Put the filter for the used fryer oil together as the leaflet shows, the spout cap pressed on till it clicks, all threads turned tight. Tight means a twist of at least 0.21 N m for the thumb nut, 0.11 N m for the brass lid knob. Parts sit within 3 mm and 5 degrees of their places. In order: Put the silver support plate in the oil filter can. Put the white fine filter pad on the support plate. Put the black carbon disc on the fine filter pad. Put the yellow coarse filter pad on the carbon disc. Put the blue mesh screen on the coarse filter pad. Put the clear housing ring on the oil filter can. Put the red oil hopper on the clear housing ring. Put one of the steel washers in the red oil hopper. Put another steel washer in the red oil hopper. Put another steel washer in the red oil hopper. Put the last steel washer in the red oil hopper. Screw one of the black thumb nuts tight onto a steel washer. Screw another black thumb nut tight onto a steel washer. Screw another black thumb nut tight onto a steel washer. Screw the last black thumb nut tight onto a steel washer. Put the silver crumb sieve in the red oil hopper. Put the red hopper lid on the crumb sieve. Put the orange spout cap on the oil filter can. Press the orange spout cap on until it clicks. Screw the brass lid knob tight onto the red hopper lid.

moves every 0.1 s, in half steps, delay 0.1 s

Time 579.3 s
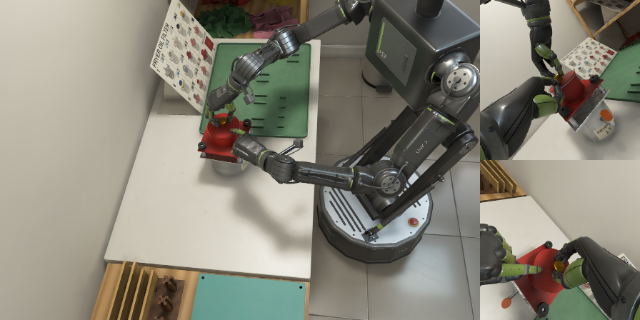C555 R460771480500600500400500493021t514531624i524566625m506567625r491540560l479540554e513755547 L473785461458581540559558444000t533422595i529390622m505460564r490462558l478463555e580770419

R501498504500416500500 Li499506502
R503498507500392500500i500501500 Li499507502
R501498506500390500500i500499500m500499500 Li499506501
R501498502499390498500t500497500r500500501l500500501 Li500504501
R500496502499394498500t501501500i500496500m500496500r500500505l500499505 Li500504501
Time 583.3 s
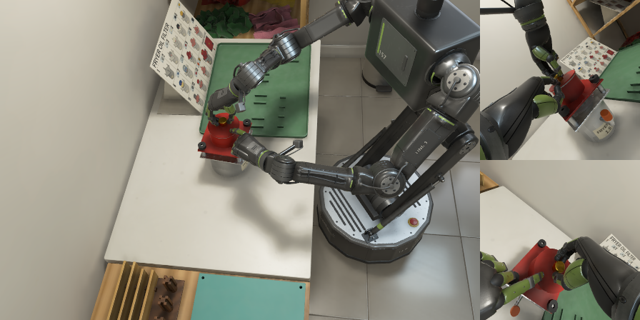C555 R460771480500600500401500513025t514529623i524569625m506569625r490540561l479539555e513754542 L473785461458581540559558444000t533422595i529389621m505460564r490462558l478463555e580771419

Rm500499500 Li500507502
Li500507502
R502498500500486500500
R502498500500446500500 L504506501
R501498504500408500500
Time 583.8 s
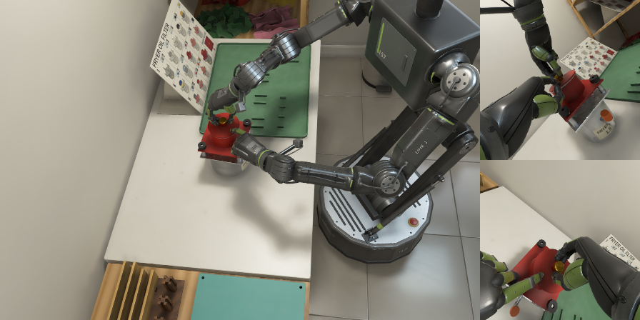C555 R460771480500600500400500509025t515528623i524568625m506569625r490540561l479539555e513754543 L473785461458581540559558444000t533422595i529390621m505460564r490462558l478463555e580770419

R501498506498394500500 L504506501
R501498504498392500500
R501498502498390500500 L504508501i500508503
R500498502498392500500
R500496502498394500500
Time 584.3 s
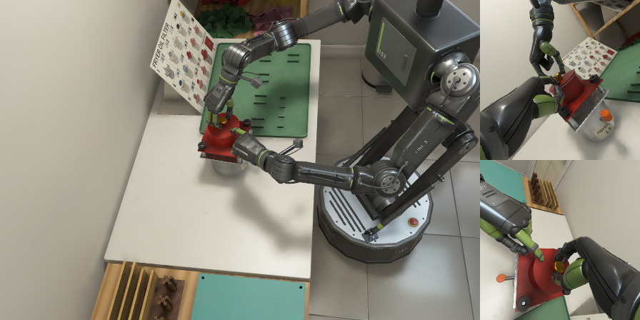C555 R460771481500600501435501424025t515528623i524568625m506568625r490540561l479539555e512753559 L473785461457581540559558444000t533422595i529390621m505460564r490462558l478463555e580771419

R500496500496404499500t500502501i500497501m500496501r500500505l500500504
R500496500496442501500t500497501
R500496500498478501500i500496500m500495500
Rt500506499i499498499m500498499 L504506501i500509503
R503498503502506500500t501517495i499493497m500493496r500501498l500500498
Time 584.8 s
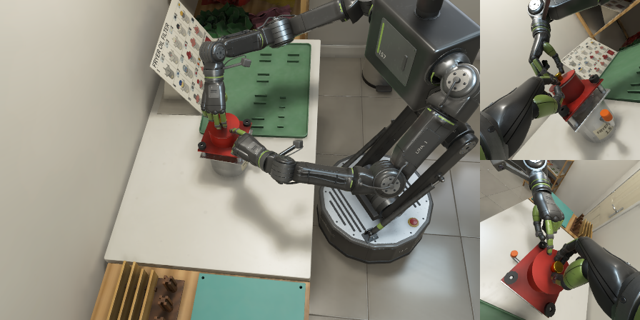C555 R459771481500600499496499400024t515526624i524565626m506565626r490540565l479539559e509747555 L473785461457581540558559444000t533422595i529389621m505460564r490462558l478463555e580771419

R503498503502518500500t503526492i498489497m500490495r500500497l501500497
R502498500500530500500t503521493i498489497 Li500510504
R502498499500542500500i498489497m499489496r500500497l501501497
R502498499500552500500r500500497
R502498500500556500500t506519494i499492497m499490496l500500498 Li500508503
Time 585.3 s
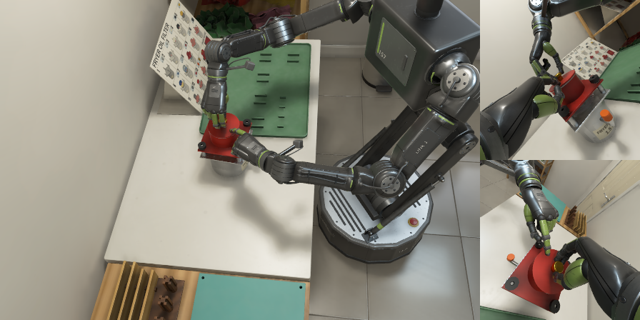C555 R460771481500600500475500403019t512530624i524563625m507565625r490540562l479539556e510750558 L473785461457581540558559444000t533422595i529390622m505460564r490462558l478463555e580771419

R502498500500554500500t509517495r500500497l500500498
R502498500500552500500t510516495i498494498m500491496l500500498 Li500508502
R502498499500544500500t511515496i498495499m500491497r500501497l500501498 Li500508502
R502498499500526500500m500492497
Rt511515496l500501499 Li500511503
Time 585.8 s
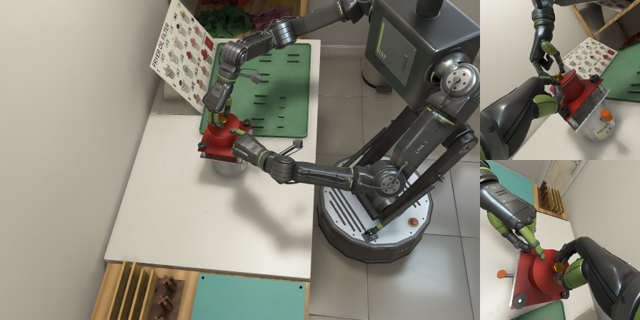C555 R460771481500600500433500426019t510529624i524562625m506565625r490540558l479540553e512753560 L473785461457581540559559444000t533422595i529389621m505460564r490462558l478463555e580771419

Rt511515496r499501499l500501499
Rt512515496i499496498
Rt508510498i499497499m499494498 Li501511503
Rt502503500i500499500m500498500r501500500
Rt499499500i500501500m500501500l500499501
Rt499497500i500503500m500503500 Li501511504
Rt499496500i500505500m500505500
Rm500504500 Li500512504
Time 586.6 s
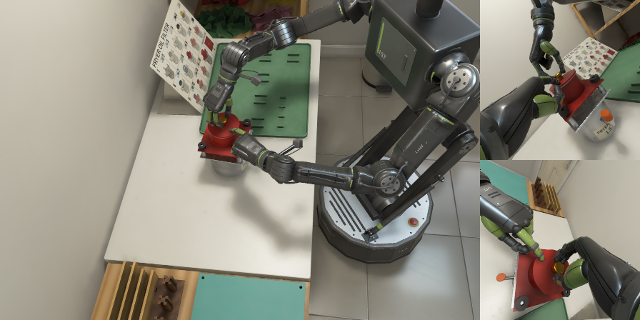C555 R460771481500600500430500428023t511527624i524564625m506567625r491542557l478541552e512753559 L473785461457581540559559444000t533422595i529389621m505460564r490462558l478463555e580771419

Rt501498500i500503500m500502500r499499502l501500501
Rt503499500i500502500r499500504l500500503
Ri500502500r499499503l500499503
Rt503500500r500499506
Rt502500500l501498503
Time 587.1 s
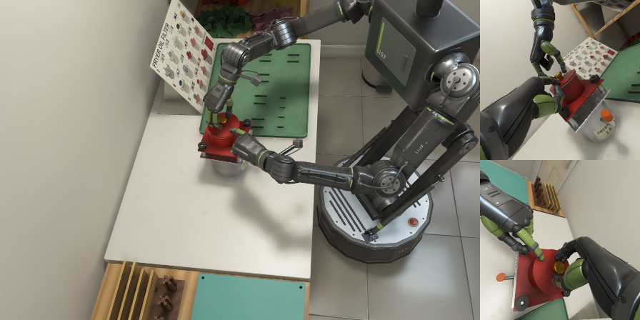C555 R460771481500600500430500428031t513524624i524569625m506570625r490541560l478540555e512753559 L473785461457581540559559444000t533422595i529390621m505460564r490462558l478463555e580771419

Rr500500504l501499503
Rr500500502 Li500512503
R502498499500492500500r500500502l500500502
R502498500500456500500
R501498502500422500500
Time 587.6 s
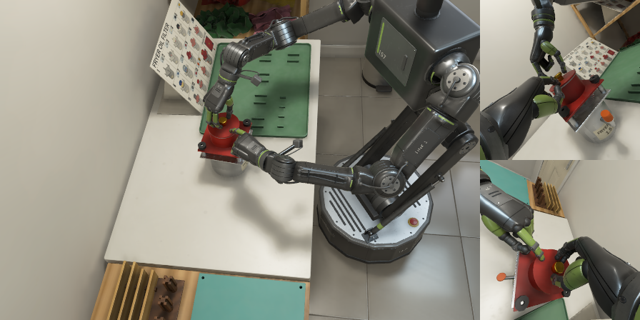C555 R460771481500600500432500427031t515524624i524569625m506570625r490540565l479539558e512753559 L473785461457581540559559444000t533422595i529390621m505460564r490462558l478463555e580771419

R500498502500408500500
R500496500500414502500t500505500i499496500m500495500
R500496498498448501500
R502498500498480501500m500495500
R504498501500498500500t500499500i500496500m500495500
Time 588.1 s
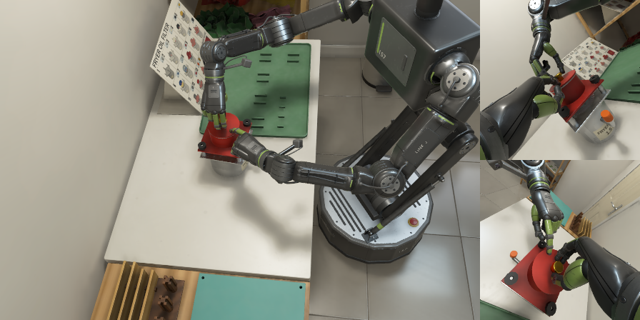C555 R459771481500600500494500400025t515527624i524567625m506567625r490540566l478538559e509747555 L473785461457581540558559444000t533422595i529391621m505460564r490462558l478463555e580771419

R502498500502506500500
R502498500500518500500t500502499i500501500m500499499 Li500510503
R504498501500530500500t501513497i499497499m500495497r500500498l501501499
R504498501500542500500t502522493i499492497m499491495r500500497l501501498
R504498501500552500500t503524493i499489497m499487495l501501497
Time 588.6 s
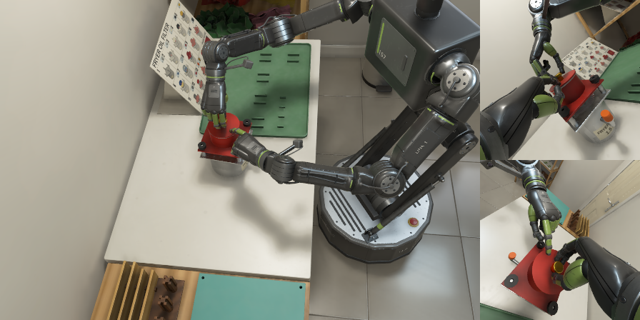C555 R459771481500600500483500401022t514528624i523565625m506565625r490540566l479539559e509748557 L473785461457581540558559444000t533422595i529390621m505460564r490462558l478463555e580771419

R502498499500556500500t504519495i499491498m499489496r500500497
R502498499502554500500t507520494i498491497m500488495r500500497l500500498
R502498499502552500500r500500497l500500498 Li500510504
R502498499500544500500t511518495i498494498m499489496r500500497l500500498
R502498499500526500500t513516495i499496498m499490496r500500497l500501498
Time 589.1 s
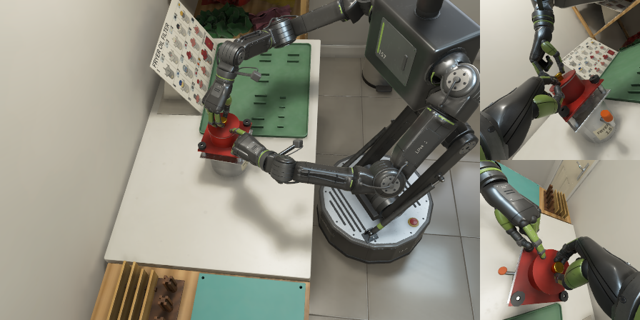C555 R460771481500600500439500421018t508530623i524562624m507564625r490540561l479540555e511752560 L473785461457581540559559444000t533422595i529390621m505460564r490462558l478463555e580771419

Rt515516496i499497499l500501498
Rt515514496m500492497r500501498l500501498 Li500511503
Ri498495499m500493498r500501498l500501498
Rt509510498i499496499m500495498
Rt502503500i500498500m500499500r500500501l500500501 Li501509502
Rt499499500i500501500m500501500r500499501
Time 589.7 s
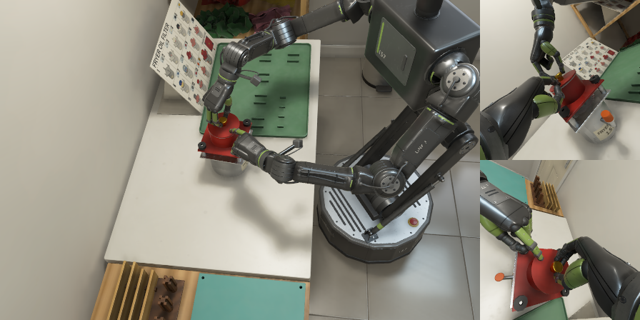C555 R459771481500600500430500429019t510530623i524564625m507563625r490541557l478541551e511753560 L473785461457581540558559444000t533422595i529391622m505460564r490462558l478463555e580771419

Rt500497500i500503500m500504500
Rt501496500i500504500m500504500
Rt501497500 Li500510503
Ri500500499
Rt502498500i500501500m500502500r500500502l501499502
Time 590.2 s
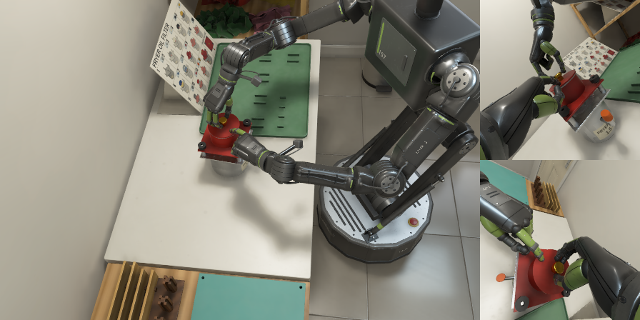C555 R460771481500600500430500429027t509525624i524567625m507568625r491540558l478541553e511753559 L473785461457581540559559444000t533422595i529390621m505460564r490462558l478463555e580771419

Rt504499501r500501505l500499504
Rt505499501i500502501
Rr500500503l500500503
Ri499501500r500500502
Rt501500500r499500502l500500502
R502498500500490500500i500501500 Li500510504
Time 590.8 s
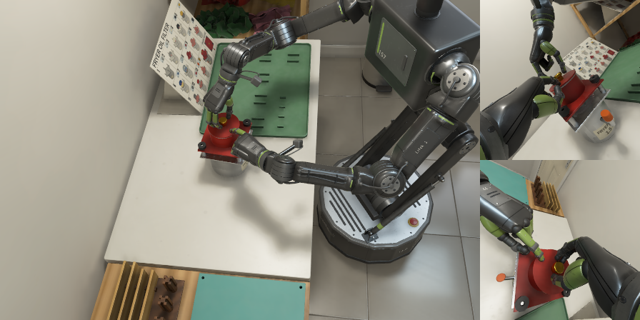C555 R460771481500600500430500429030t514524625i524569625m507569625r491540564l478540557e511753559 L473785461457581540559559444000t533422595i529390621m505460564r490462558l478463555e580771419

R501498502500456500500r500500502
R501498504500422500500
R499498504498408500500l501499501 Li500510503
R500496500498414500500t500506500i500496500m500495500
R500496498498446501500 L504508501i500510503
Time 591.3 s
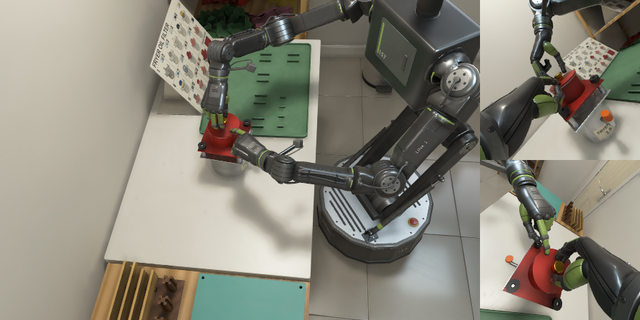C555 R459771481501600500480500402031t515524625i524570625m507569625r490540566l478539559e510749559 L473785461457581540559559444000t533422595i529390622m505460564r490462558l478463555e580771419

R502496499500480502500t500506500i500496500m500495500
R504498501t500500499i500496500m500496500
R504498501500506500500t500502499i500501500m500499500 Li500509502
R502500500500518500500t501511497i499497499m499495498r500500499l500500499
R502500500500530500500t502520495i499493498m499492497r500500497l500500497
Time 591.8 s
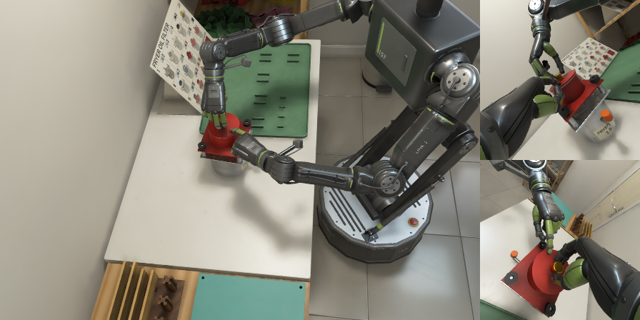C555 R459771481500600500492500400023t515527624i524566625m507565626r490540566l479539560e509747555 L473785461457581540558559444000t533422595i529390621m505460564r490462558l478463555e580771419

R504498501500542500500t503523493i499491498m499490496l501500497
R504498499500552500500i499492498m500490496r500500497
R502498499500556500500t505520494r500500497l501501497
R502498499500554500500t507518495i498494498
R502498499502552500500t509516495m499490496r500500497e503504503 Li500510503
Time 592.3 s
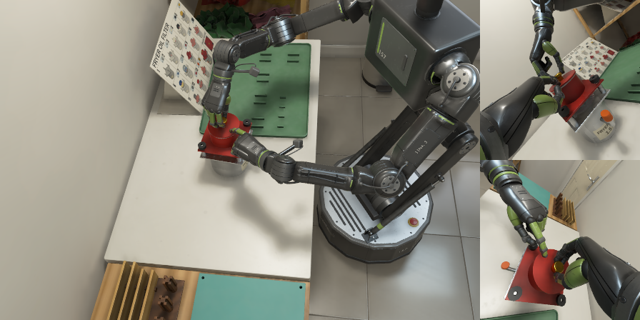C555 R460771481500600500451500413019t510530624i524563625m507565625r491540562l479540555e511751560 L473785461457581540559559444000t533422595i529390621m505460564r490462558l478463555e580771419

R502498499502544500500t511515496i498496499m499491497r500500497l500500498
R502498499500526500500t513514497l500500498
Rt513513497m500494498r499501497l500500498
Rt513512497m500495498l500501498
Li500510504
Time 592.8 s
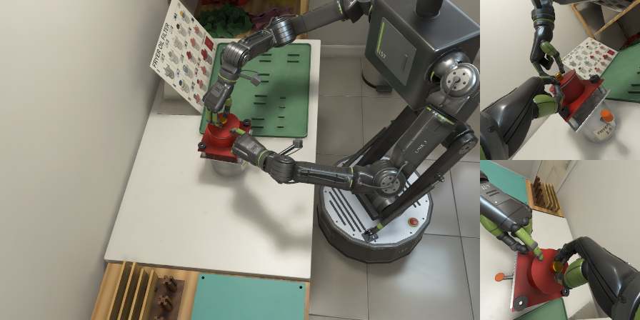C555 R459771481499600500430499428018t509531624i524564625m506563625r490540558l479540552e511752561 L473785461457581540559559444000t533422595i529390621m505460564r490462558l478463555e580770420

Rt508508499i499496499m500497499
Rt502502500i500499500m500499500l500499501
Rt500499500i500501500m500501500r500500501 Li500509503
Rt500497500i500504500m500503500 Li500508503
Rt501494500i500506500m500505500
R504500499500500500500t504494500m500506500r500500503l500500503 Li500509503
Rt505496500i500502500r500500504 Li500510503
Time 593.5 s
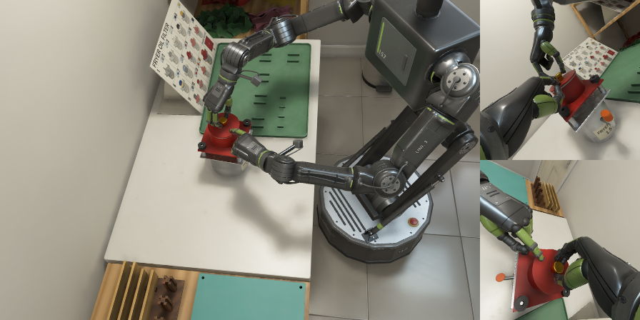C555 R460771481500600500430500428026t509527624i524568625m506567625r490541558l478540552e511752560 L473785461457581540558559444000t533422595i529390622m505460564r490462558l478463555e580771420

Rt505499500m500502500
Ri500499500r500500502l501500502 Li500510502
Rm500499500r500500502 Li500509502
Rr500500502l500500502 Li500508502
Rr500500502l500500502 Li500509502
Rr500500502
R502496500500490500500r500500502l500500502 Li500509503
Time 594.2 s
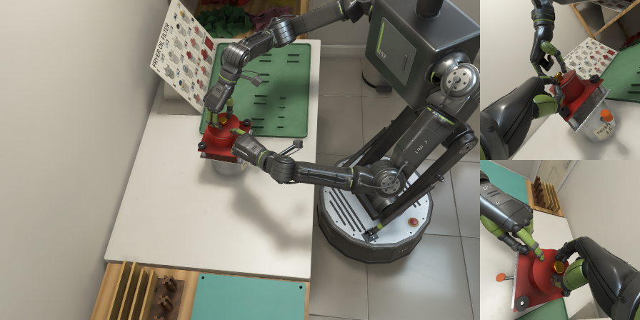C555 R460771481500600500430500429031t515523624i524570625m506570625r490541563l478540557e511752561 L473785461457581540558559444000t533422595i529390621m505460564r490462558l478463555e580771420

R502498500500456500500r500500502 Li500510503
R502498500500422500500l501500501 Li500509503
R500496502500408500500l501499501 Li500510503
R500496500498414500500t500504500i500495500m500495500
R500496500498446500500 Li500511504
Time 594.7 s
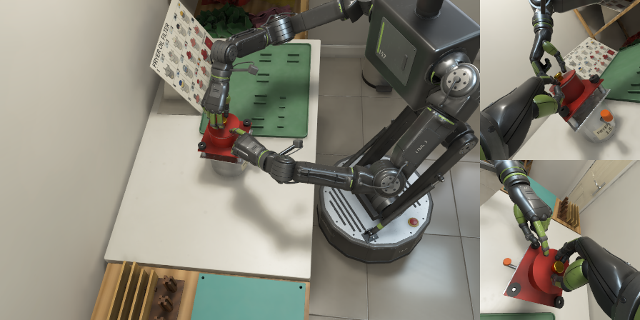C555 R459771481500600501472501404031t515523624i524570625m506570625r490541566l479539560e509748559 L473785461457581540559559444000t533422595i529390621m505460564r490462558l478463555e580771420

R502496500500480502500t500504500i500495500m500495500
R504498501t500504500i500496500m500496500
R504498501500506500500t501500500i500499500m500499500 Li500510503
R502498500500518500500t501511497i499495498m500495497r500500498l500501498
R502500500500530500500t503521493i498490496m500490495r500500497l501500497
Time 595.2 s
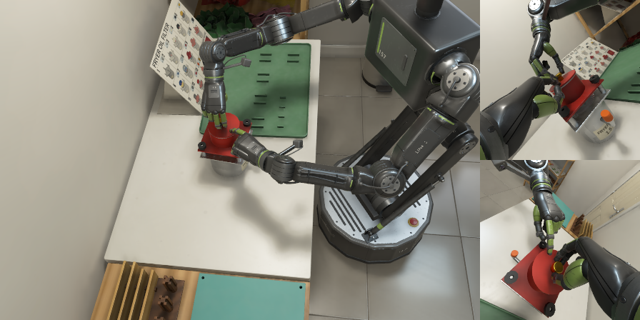C555 R459771481500600500494500400023t514527624i524564626m506565626r490541566l479539560e508746556 L473785461457581540558559444000t533422595i529390621m505460564r490462558l478463555e580771420

R504500501500544500500t503523492i498490496m500489495
R504498501500552500500t504521493i498490497r500500497l501500497
R502498500500556500500m499489496r500500497
R502498499502554500500t508520494l500500497
R502498499502552500500t511520494i499493498r500500497l500500498
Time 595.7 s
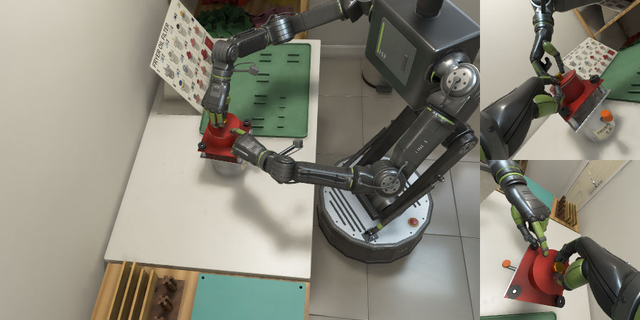C555 R460771481500600500455500411019t509529623i524562624m507565625r490540562l479539556e510750561 L473785461457581540559559444000t533422595i529390621m505460564r490462558l478463555e580771420

R502498499500544500500t512518495m499489496l500500498
R502498499500526500500t514517495i499494498m499490496r500501497l500501498
Rt515515496i498495499m499491497
R504498499500502500500m500492497r500501498l500501498
Rt516514497
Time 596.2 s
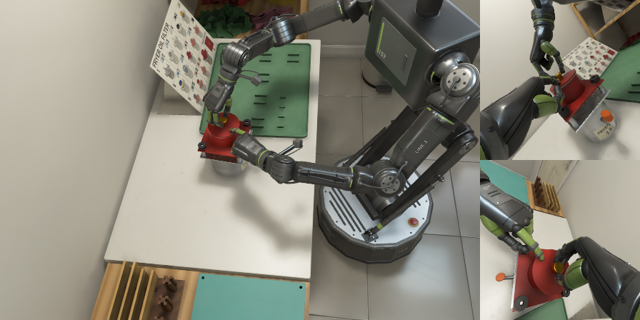C555 R459771481500600500431500428018t507530623i525562624m506563625r490541558l479540553e511751561 L473785461457581540559559444000t533422595i529390621m505460564r490462558l478463555e580770420

Rt514513497m500494498r499501499l500501499
Rt510509498i499495498m500496498r500501499
Rt502503500i500498500m500499500r500500501
Rt499499500i500501500m500501500r500499501l500499501 Li501510503
Rt500497500i500503500m500503500
Rt500495500i500505500m500504500
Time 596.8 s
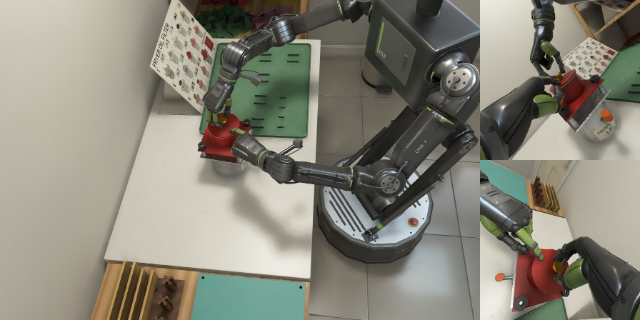C555 R459771481500600500430499428020t508529624i525564626m506564625r490541557l478541551e511751561 L473785461457581540559559444000t533422595i529390621m505460564r490462558l478463555e580771420

Rt501496500
Rm500502500
Rt501499500r500500501l501500501
Rt503500500i499501500m500501500r500500502
Rt504500501m500501500r500501504l501499505
Rt504500501m500501500r500500504
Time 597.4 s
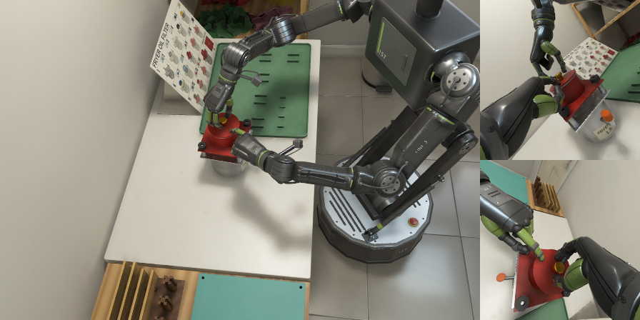C555 R460771481500600500430500428030t510524624i524569626m506568625r490541559l479540553e511751561 L473785461457581540559559444000t533422595i529390621m505460564r490462558l478463555e580771420

Rt503500501m500501500r500500504
Rl500500502
R502498500500492500500r500500502l500500502 Li500510503
R502498500500456500500t501500500r500500502
R500498502500422500500l500500502
